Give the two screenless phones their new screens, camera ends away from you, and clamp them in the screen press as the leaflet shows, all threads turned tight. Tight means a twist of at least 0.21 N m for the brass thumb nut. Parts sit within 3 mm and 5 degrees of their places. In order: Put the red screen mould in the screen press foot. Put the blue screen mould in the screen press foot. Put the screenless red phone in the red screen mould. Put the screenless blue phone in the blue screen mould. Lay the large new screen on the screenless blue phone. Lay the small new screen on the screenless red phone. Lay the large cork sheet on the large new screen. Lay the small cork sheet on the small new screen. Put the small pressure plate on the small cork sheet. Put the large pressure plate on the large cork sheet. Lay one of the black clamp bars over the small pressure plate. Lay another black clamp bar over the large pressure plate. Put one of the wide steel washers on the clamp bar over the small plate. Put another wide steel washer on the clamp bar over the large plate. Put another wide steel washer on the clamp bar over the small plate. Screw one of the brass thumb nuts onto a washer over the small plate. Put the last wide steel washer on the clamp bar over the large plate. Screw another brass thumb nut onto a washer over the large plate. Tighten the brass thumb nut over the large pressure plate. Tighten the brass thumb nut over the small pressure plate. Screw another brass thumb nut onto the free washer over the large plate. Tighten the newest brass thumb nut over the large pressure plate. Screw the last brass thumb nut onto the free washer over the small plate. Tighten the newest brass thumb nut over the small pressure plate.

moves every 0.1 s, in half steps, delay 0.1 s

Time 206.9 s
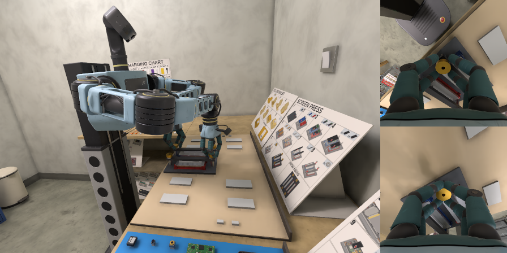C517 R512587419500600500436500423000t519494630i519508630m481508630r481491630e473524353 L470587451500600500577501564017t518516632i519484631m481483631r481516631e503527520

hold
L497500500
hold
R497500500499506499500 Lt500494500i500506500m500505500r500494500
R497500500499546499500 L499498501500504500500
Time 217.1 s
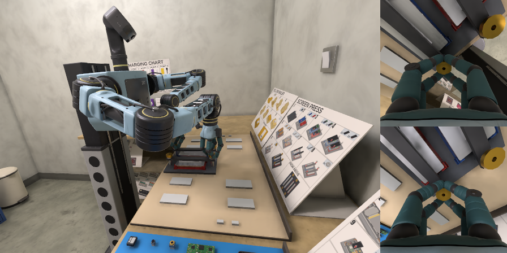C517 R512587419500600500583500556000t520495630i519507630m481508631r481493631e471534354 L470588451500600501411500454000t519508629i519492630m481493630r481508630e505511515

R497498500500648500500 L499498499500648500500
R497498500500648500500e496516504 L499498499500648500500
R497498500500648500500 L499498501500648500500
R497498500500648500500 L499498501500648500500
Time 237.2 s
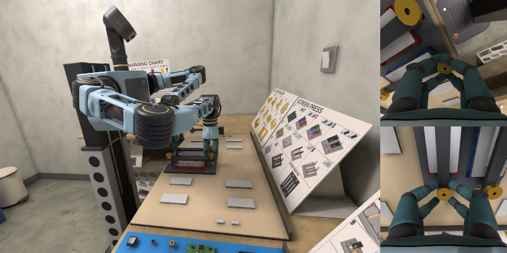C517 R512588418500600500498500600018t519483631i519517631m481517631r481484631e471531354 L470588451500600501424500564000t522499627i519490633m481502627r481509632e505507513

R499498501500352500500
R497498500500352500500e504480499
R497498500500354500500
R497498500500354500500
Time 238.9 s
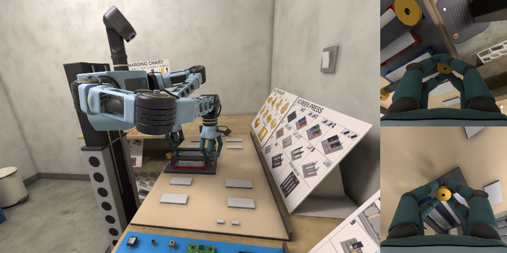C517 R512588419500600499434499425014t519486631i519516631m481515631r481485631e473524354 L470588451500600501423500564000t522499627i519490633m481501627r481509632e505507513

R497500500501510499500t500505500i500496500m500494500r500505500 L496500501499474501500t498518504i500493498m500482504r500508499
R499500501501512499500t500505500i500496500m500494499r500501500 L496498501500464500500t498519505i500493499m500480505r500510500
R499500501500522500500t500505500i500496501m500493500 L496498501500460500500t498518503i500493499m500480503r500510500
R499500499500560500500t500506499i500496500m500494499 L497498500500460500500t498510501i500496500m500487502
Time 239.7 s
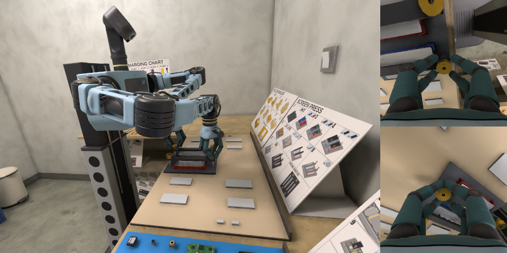C517 R512588419500600499402500480000t519493631i519508630m481508632r481491631e473526354 L470588451500600500405500532021t519519631i519482631m481480631r481519631e505509514

R499498499500650500500
R499498499500650500500
R497498500500650500500e499510501
R497498500499650501500
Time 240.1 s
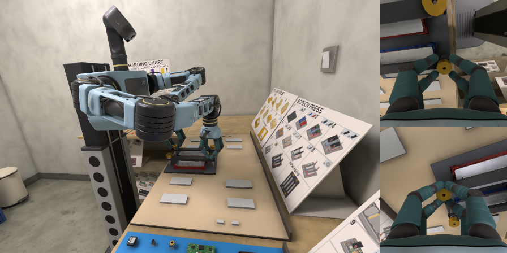C517 R512588419500600500423500564000t519494630i519508630m481507631r481493630e472529354 L470588451500600500405500532019t519517631i519482631m481482631r481518631e505509514

R497498500500650500500
R499498499500650500500
R499498499500650500500
R499498499500650500500e497514503
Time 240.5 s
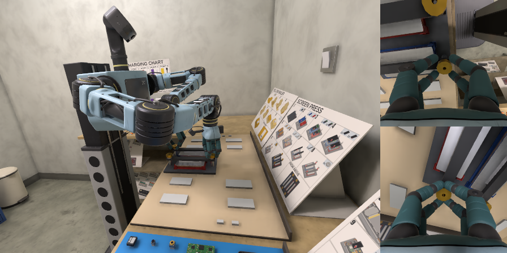C517 R512588419500600500490500600000t519494630i519508630m481507631r481493630e472531354 L470588451500600500405500532019t519517631i519482631m481482631r481518631e505509514

R499498499500646500500
R499498499500624500500
R500498500500600500500
R500496500500582500500
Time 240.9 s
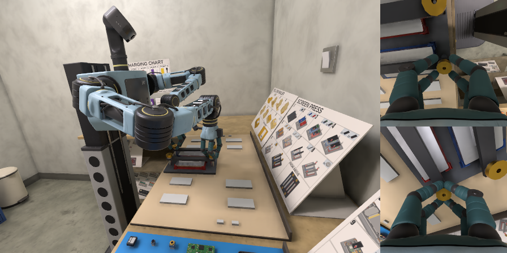C517 R512588419500600500568500573000t519494630i519508630m481507631r481493630e471533354 L470588451500600500405500532019t519517631i519482631m481482631r481518631e505509514

R499496499500574500500
R499496499500574500500
R499498499500572500500e499506501 L499500501
R499498499500574500500
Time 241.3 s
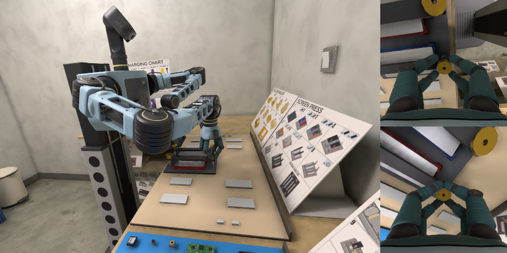C517 R512588419500600500594500534000t519493630i519508629m481507631r481493630e470536354 L470588451500600500405500532019t519517631i519482631m481482631r481518631e505509514

R499496499500572500500 L497500500
R499496499500574500500
R499496499501572499500
R497496500501574499500
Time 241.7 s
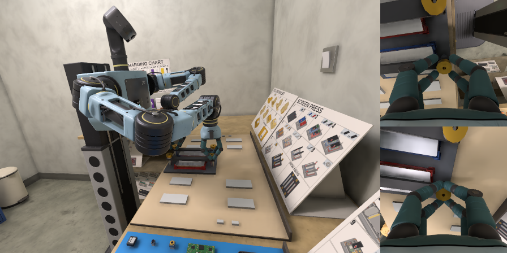C517 R512588419500600500599500486000t519495629i519505628m481507631r481494630e470538355 L470588451500600500405500532019t519517631i519482631m481482631r481518631e505509514

R497496500501570499500e499506501
R497496500500558500500
R499496499500542500500
R499496499500530500500
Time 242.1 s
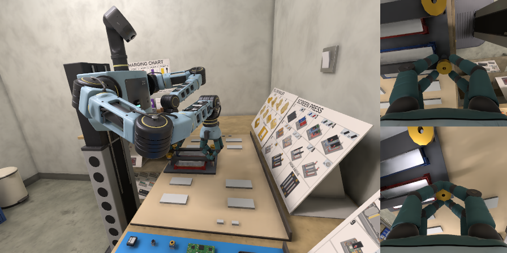C517 R512588419500600501588500452000t519495629i519504628m481506630r481496629e469539355 L470588451500600500405500532019t519517631i519482631m481482631r481518631e505509514

R497498500500498500500
R497498500500490500500
hold
hold
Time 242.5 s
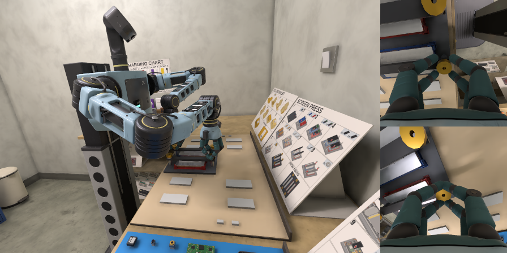C517 R512588419500600500585500447000t519495629i519504628m481505630r481496629e469539355 L470588451500600500405500532019t519517631i519482631m481482631r481518631e505509514

hold
R497498500500514500500
R497498500500528500500
R497498500500538500500
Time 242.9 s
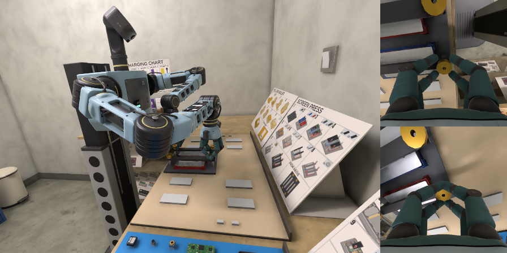C517 R512588419500600500582501443000t519495629i519504628m481505630r481497629e469539355 L470588451500600500405500532019t519517631i519482631m481482631r481518631e505509514

R497498500500540500500
R497498500501536499500
R497498500501530499500
R497498500501520499500
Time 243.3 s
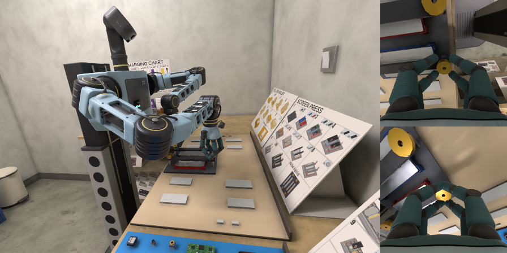C517 R512588419500600501568501427000t519495629i519503627m481506630r481498628e469541355 L470588451500600500405500532019t519517631i519482631m481482631r481518631e505509514

hold
hold
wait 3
R497498500499498499500t499505498i500495498m500488494r500506497 L497500500500496500500
R497498500499494499500t499498500i500503501m500497498r500498500 L497500500500492500500
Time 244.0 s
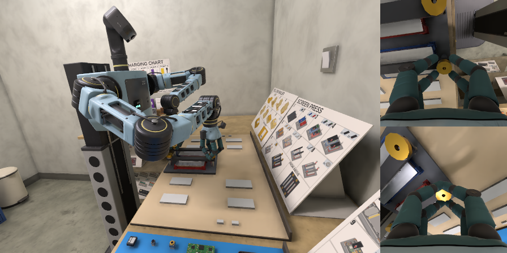C517 R512588419500600501566501425000t519495629i519503627m481506630r481498628e469541355 L470588451500600500405500532019t519517631i519482631m481482631r481518631e505509514

R497498500500484500500t499490502i500512503m500508500r500488502 L497498500500482500500
R497498500500476500500t499488502i500514503m500511501r500485503 L497498500500472500500
R497498500500466500500t499488502i500516503m500512501r500484503 L497498500500464500500
R499496499500462500500i500516504m500511501r500484503 L499500501500460500500
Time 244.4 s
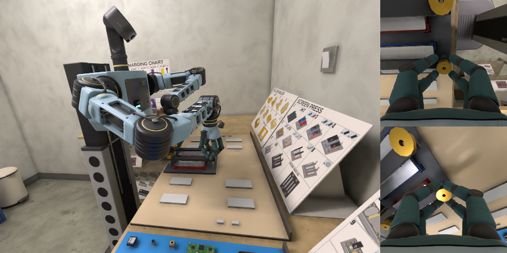C517 R512588419500600500574500432008t519485631i519509629m481513630r481489630e469540356 L470588451500600500402500521019t519517631i519482631m481482631r481518631e505509514

R499498499500460500500t500498500i500512502m500506500r500492501 L500498500500460500500
R500496500500462500500i500502501m500501500r500499500 L499498499500462500500
R499498501500474500500t500501500i500497500m500498500r500502500 L497498500500474500500
Rt500501500r500503500
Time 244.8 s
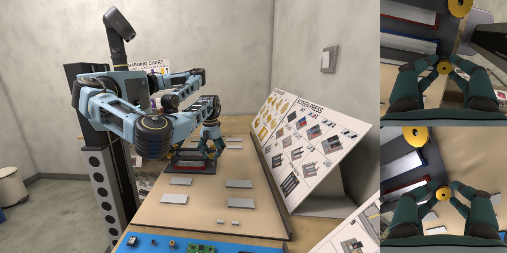C517 R512588419500600500587500451024t518481631i519521632m481520631r481480631e469539355 L470588451500600500400500497019t519517631i519482631m481482631r481518631e505510515

hold
hold
hold
R499492499t500499500i500501500m500501500r500499500 L500492500t500502500i500499500m500498500r500501500
R499484499 L500484500
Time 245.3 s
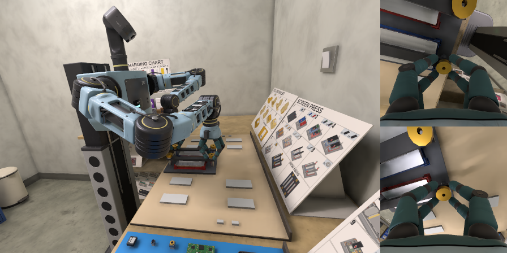C517 R512588419500600500589500454020t518482631i519518631m481518631r481482631e469539355 L470588451500600500400500494019t519517631i519482631m481482631r481518631e505511515

R497476500e506484497 L499476501
R497470500 L499472501i500499500
R496470490 L506474509
R493474473 L517478517
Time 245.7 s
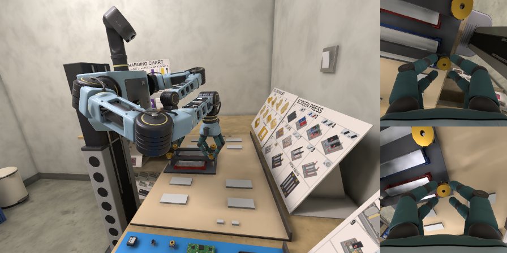C517 R512583418500600500589500454022t518481631i519519632m481519631r481481631e470537354 L470583452500600500400500494022t519519631i519481631m481481631r481519631e505508516

R490476450 L534482531
R485476431 L549482544
R481474409 L563480558
R478474398 L573478568
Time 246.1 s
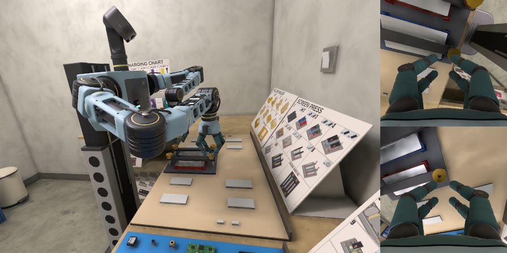C517 R510580410500600501589500454022t518481631i519519632m481519631r481481631e467535349 L476581457499600499400499494022t519519631i519481631m481481631r481519631e503507524

R479472399 L577478573
R481474412 L579478574
R486478435 L572478567e450492575
R489482455 L563480558
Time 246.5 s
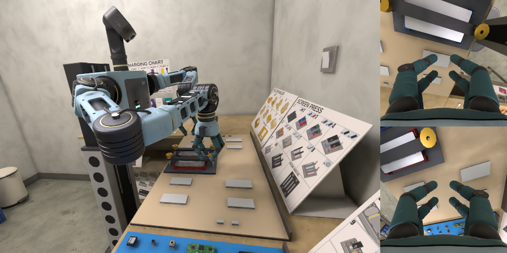C517 R507575393500600501589500454022t518481631i519519632m481519631r481481631e457532338 L490577469499600499400499494022t519519631i519481631m481481631r481519631e495506542

R493488476 L546482541
L532486530
L515490516
hold
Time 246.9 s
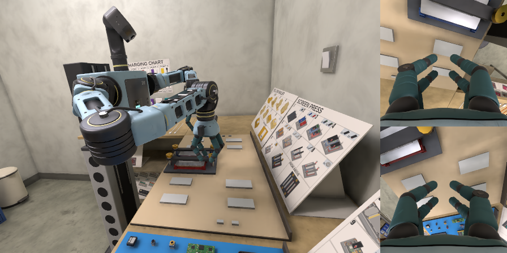C517 R506574389500600501589500454022t518481631i519519632m481519631r481481631e453531334 L498574476499600499400499494022t519519631i519481631m481481631r481519631e488505551

hold
hold
hold
hold
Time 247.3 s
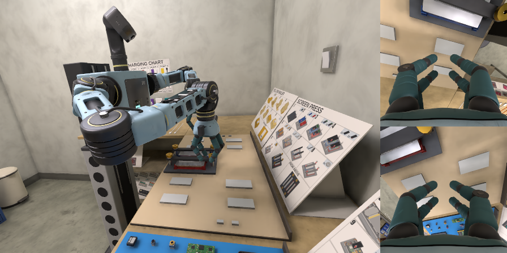C517 R506574389500600500589500454022t518481631i519519632m481519631r481481631e453531335 L498574477500600500400500494022t519519631i519481631m481481631r481519631e488505551

hold
hold
hold
hold
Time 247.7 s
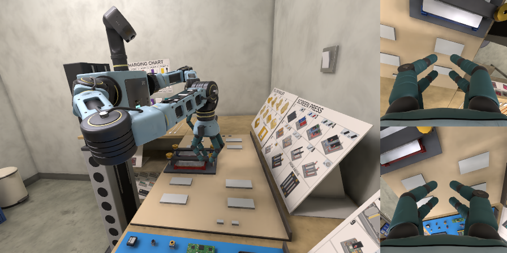C517 R506574389500600500589500454022t518481631i519519632m481519631r481481631e453531335 L498574477500600500400500494022t519519631i519481631m481481631r481519631e488505551

done
